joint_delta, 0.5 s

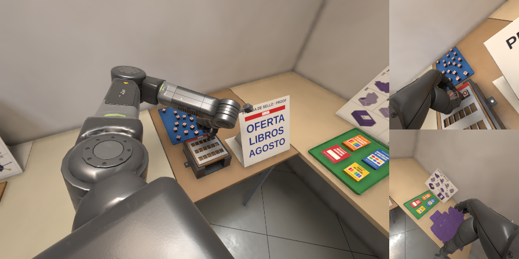R joints 133 21 -83 42 -93 100 -159, 539 -216 646, 0 0 -100, 100 0 0, 96, tips 15 -12 123, 21 106 124, 4 106 125, -13 107 122, -28 104 102. L joints 72 68 -88 123 49 -106 131, 367 382 124, 0 -1 -100, -23 -97 1, 6, tips 15 -32 124, 16 -59 125, 6 -45 63, -10 -43 56, -22 -42 51. Torso joints 382. Base. Head 52 47. Camera 41 65 624, 42 54 -73, 79 -61 0

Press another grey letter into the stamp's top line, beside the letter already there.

L482498497485494520512494t501487496i502512496m500500501r500500500l501500500 B500500500
